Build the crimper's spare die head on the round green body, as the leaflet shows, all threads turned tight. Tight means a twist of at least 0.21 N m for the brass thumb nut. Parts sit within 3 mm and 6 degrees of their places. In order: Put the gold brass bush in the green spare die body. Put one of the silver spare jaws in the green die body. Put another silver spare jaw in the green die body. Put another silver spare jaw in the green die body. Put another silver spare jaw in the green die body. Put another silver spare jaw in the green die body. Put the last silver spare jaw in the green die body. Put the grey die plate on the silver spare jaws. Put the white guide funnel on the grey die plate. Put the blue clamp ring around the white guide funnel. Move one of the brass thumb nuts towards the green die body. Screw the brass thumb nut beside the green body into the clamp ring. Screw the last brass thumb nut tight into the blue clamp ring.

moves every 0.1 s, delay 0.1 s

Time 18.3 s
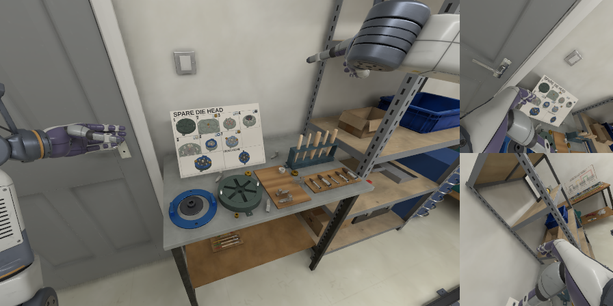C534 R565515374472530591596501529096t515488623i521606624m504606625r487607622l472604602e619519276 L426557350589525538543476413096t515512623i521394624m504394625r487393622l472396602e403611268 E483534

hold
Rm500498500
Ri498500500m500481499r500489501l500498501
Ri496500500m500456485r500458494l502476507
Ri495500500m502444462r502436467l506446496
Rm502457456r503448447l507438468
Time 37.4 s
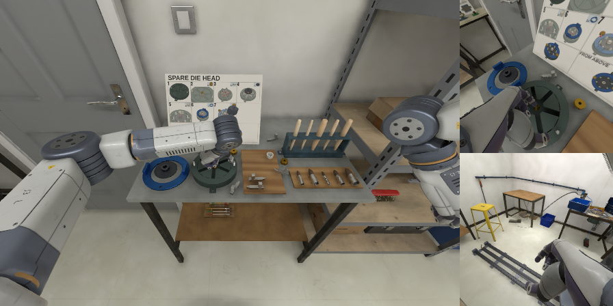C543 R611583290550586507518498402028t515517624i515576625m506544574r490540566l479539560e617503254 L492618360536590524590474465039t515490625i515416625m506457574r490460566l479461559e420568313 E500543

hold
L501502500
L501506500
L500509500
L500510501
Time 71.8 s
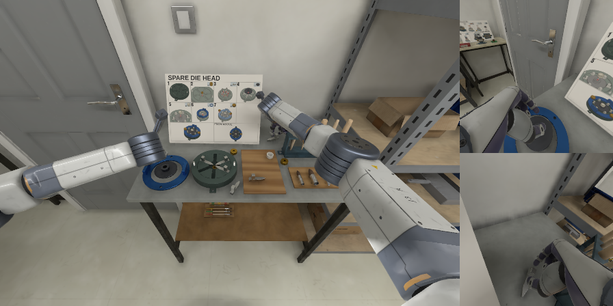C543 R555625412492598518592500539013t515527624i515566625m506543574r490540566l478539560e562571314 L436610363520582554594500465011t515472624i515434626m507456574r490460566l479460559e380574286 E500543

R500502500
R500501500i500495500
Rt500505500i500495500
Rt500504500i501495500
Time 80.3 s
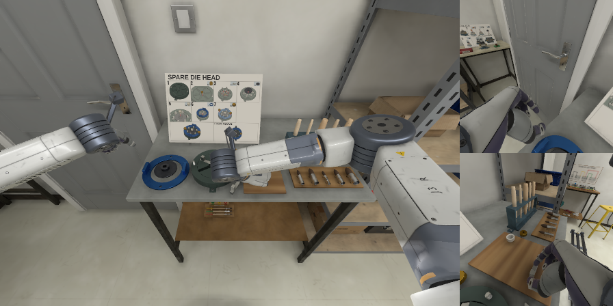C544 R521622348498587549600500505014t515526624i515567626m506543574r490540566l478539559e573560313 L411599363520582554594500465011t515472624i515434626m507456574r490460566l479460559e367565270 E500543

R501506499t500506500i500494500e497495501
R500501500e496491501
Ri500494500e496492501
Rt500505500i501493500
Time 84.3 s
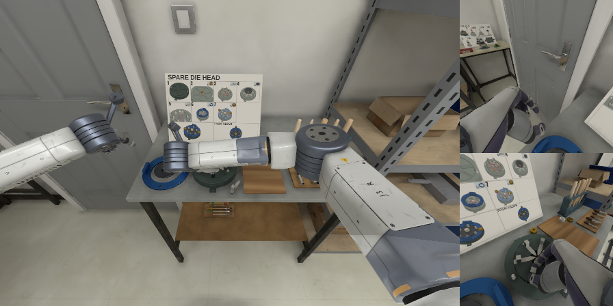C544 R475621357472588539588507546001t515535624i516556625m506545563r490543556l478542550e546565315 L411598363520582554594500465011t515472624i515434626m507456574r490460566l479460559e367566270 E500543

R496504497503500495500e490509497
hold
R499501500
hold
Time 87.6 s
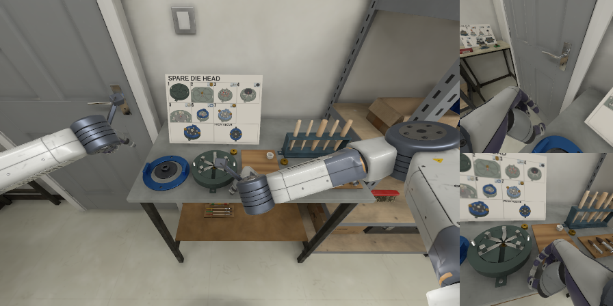C543 R503625337459588525552500586013t515527624i515566625m507544574r490540566l479539559e589559308 L411599363520582554594500465011t515472624i515434626m507456574r490460566l479460559e367566270 E500543

R500506500t500504500i500495500
R501503500
Rt500504500i500495500
R500500500t501504500i501494500
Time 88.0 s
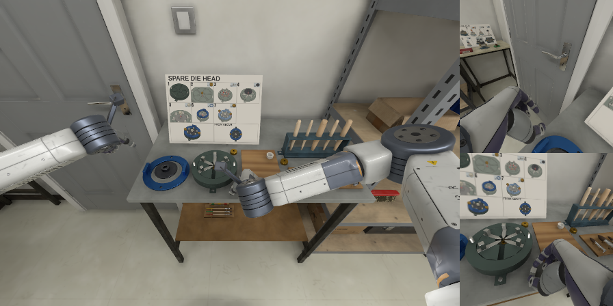C543 R503627337459588525552500586008t515531624i515562626m507544574r490540566l479539559e589561308 L411599363520582554594500465011t515472624i515434626m507456574r490460566l479460559e367566270 E500543

Rt500503500
Rt500503500i501494500
Rt500504500i500497500
Rt500502500i500496499
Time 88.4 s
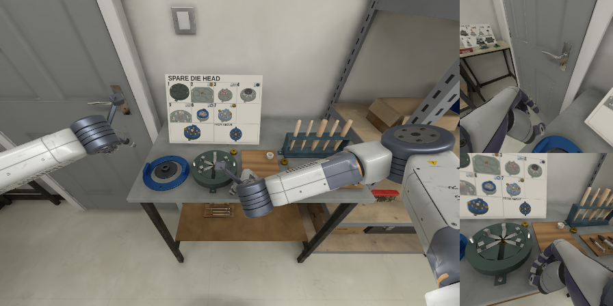C543 R503627337459588525552500586003t515533624i516558626m507544574r490540566l479539559e589561308 L411599363520582554594500465011t515472624i515434626m507456574r490460566l479460559e367566270 E500543

Rt501507498i501492497m500500498r500500498l500501499
Rt501512496i502487495m500500497r500500497l501500497
R500499500t501514495i502486494
R500492501500498500500t502515495i503485495m500500497r500500497l501500497
R498483502499495501500m500500497r500500497
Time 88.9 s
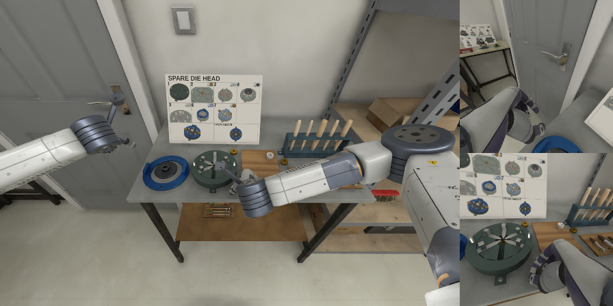C543 R503627337459588525552500586001t515534624i516556625m507544572r490540563l479539557e588561308 L411599363520582554594500465011t515472624i515434626m507456574r490460566l479460559e367566270 E500543

R493475506497488502500m500500497l500500498
R487473510494482502500i502485494m500500497r500500497l500500498
R478479517493477502500
R470487521492475502500m500500497r500501497l500501498
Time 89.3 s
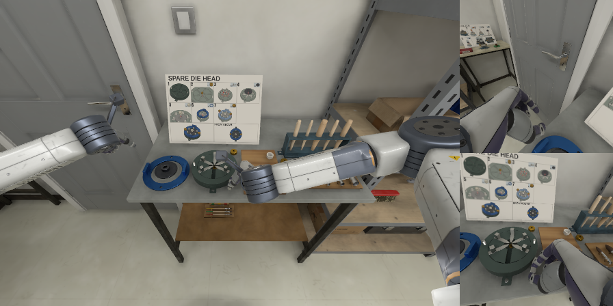C543 R500619339454588515539505592000t515535624i517556626m507544568r490540560l479539554e593555307 L411599363520582554594500465011t515472624i515434626m507456574r490460566l479460559e367566270 E500543

R469495521493476502500
R472498518494481502500m500500497
R479502513496487501500m500500497r499501498l500501499
R486504509498492501500e487498505
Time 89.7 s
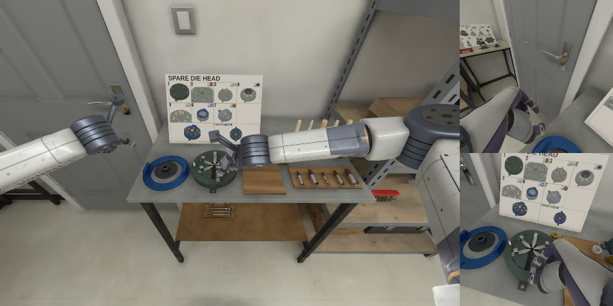C544 R489616346451587491508515599000t515535624i517556626m507544565r491541558l479540552e590550308 L411599363520582554594500465011t515472624i515434626m507456574r490460566l479460559e367566270 E500543

R493504505499496501500
Rm500501499r500502499l500501499
hold
hold
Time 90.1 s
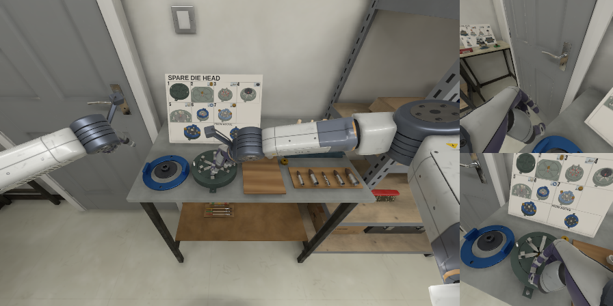C544 R485617348451586485501517599000t515535624i517556626m507544563r490542556l478541551e586549309 L411599363520582554594500465011t515472624i515434626m507456574r490460566l479460559e367566270 E500543

R501504501500503499500
R501506502500506499500
R500507505
R500506507
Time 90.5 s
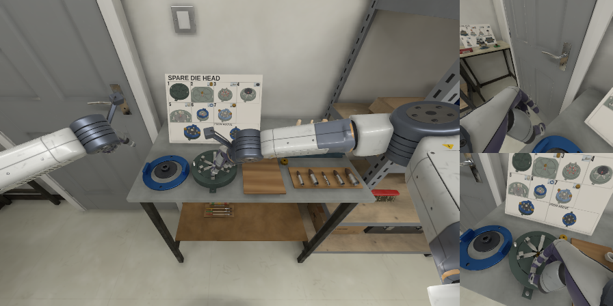C543 R486618349451586488506517598001t515535624i517556626m507545562r490543556l478542551e586550310 L411598363520582554594500465011t515472624i515434626m507456574r490460566l479460559e367566270 E500543

R500505509
R500504508501500500500t503514495
R500503505504500499500
R500504502508500499500
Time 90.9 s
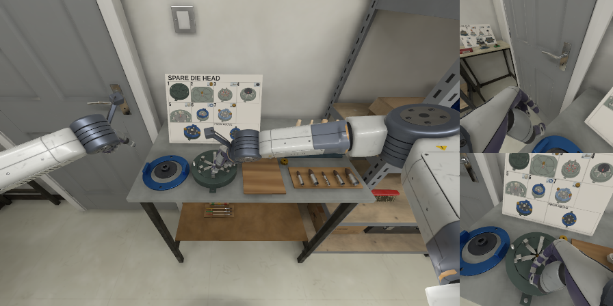C543 R485620352451587489506516598001t515535624i517556626m507545562r490543556l478542551e584552310 L411599363520582554594500465011t515472624i515434626m507456574r490460566l479460559e367566270 E500543

R500505498510500500500
R500506495510500501500
R500504495508500501500
R500504495506500500500
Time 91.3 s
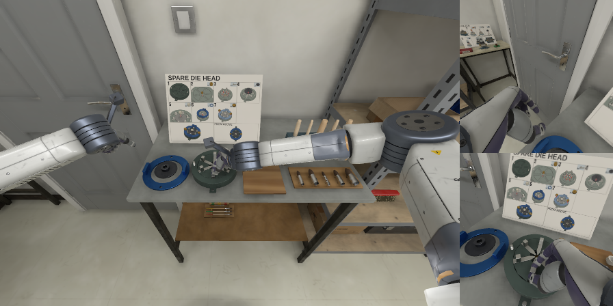C543 R485622352452587500506504600001t516535624i517556626m507545562r490543556l478542551e585555310 L411599363520582554594500465011t515472624i515434626m507456574r490460566l479460559e367566270 E500543

hold
hold
hold
Rt503511497i501489496
Rt501504499i500496499
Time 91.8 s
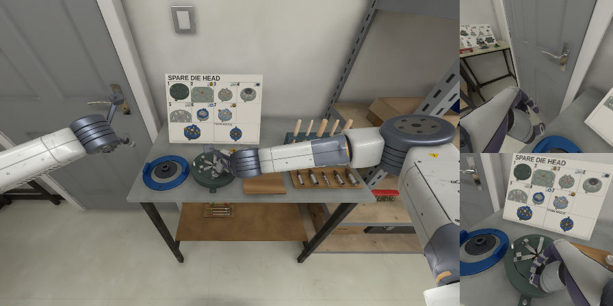C543 R485623351452588503506500600001t516535624i517556626m507545562r490543556l478542551e586557310 L411599363520582554594500465011t515472624i515434626m507456574r490460566l479460559e367566270 E500543

Rt500499500i500501500
Rt500497500i500503500
Rt500495500i500505500
Rt500493500i499509499m500499505r500498504l500499504
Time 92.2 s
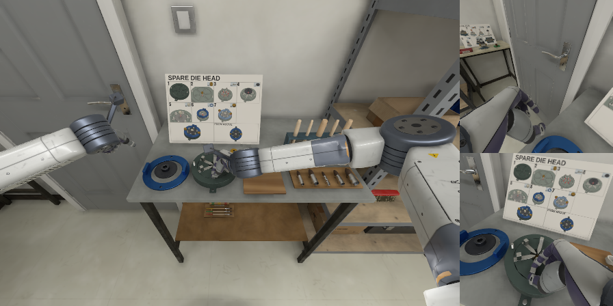C543 R485623351452588503506500600004t515533624i517558626m507545562r490543556l478542551e586557310 L411599363520582554594500465011t515472624i515434626m507456574r490460566l479460559e367566270 E500543

Rt500496500i499507499m500499504r500499504l500499503
Rt500499500i499504500m500499508r500498507l501498506
R500499500i499501500m500500506l500499503 L501501500t500506500i500495500
R501488500500502500500m499501504r500500504l500500503 L507508500t500511500i500489500
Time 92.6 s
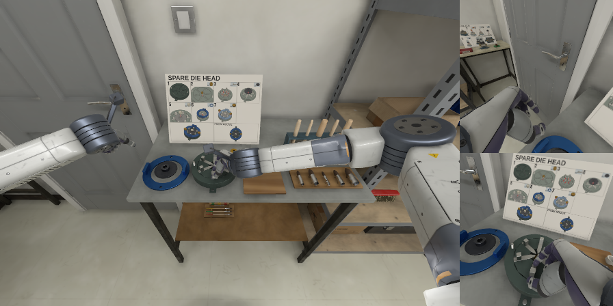C543 R485623351452588503506500600013t515527624i516566625m507544567r490541560l478540554e586557310 L411599363520582554594500465011t515472624i515434626m507456574r490460566l479460559e367566270 E500543

R504476500500506501500m499500502r500500502l500500502 L515516499499500500500
R517469503500516502500m500500502r500500502 L523524498498501501500
R532472506500525502500m500499503e513485494 L527529498497500501500
R545480509501534502500m500500502r500500502l501500501 L531534498496500502500e516514522
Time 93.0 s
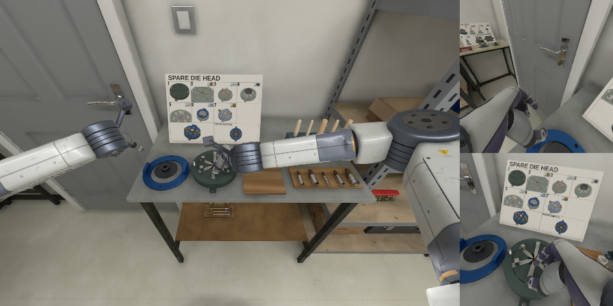C543 R488615351451587508516500599012t516528624i515566625m506544572r490541564l478540558e587554309 L416604363520583553594500465027t515482624i515424626m507456574r490460566l479460559e369568273 E500543

R552490511502539503500 L531535498496500502500
R554497512502543503500m500500501 L529531499497500501500
R554501511502543503500l500499501 L525527498497500501500
R551501511502539502500 L519521499
